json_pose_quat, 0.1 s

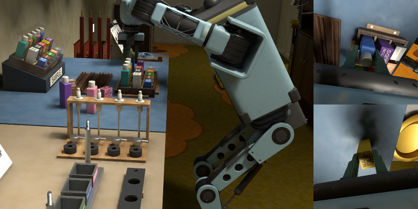R 501 -408 66, 0 -1 -100, 24 -97 1, 34. L 460 -116 87, -1 0 -100, -100 0 1, 36. Base. Camera 298 1829 525, 2 -95 -31, -100 -3 4
{"right": {"position": [0.501, -0.408, 0.066], "rotation": [0.005, 0.993, 0.119, -0.001], "gripper": 0.034}, "left": {"position": [0.460, -0.116, 0.087], "rotation": [0.003, 0.706, -0.708, -0.003], "gripper": 0.036}, "base": [0.000, 0.000, 0.000]}

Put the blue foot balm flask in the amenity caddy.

{"right": {"position": [0.501, -0.408, 0.067], "gripper": 0.023}, "left": {"position": [0.460, -0.116, 0.088], "rotation": [0.003, 0.706, -0.708, -0.002], "gripper": 0.045}}
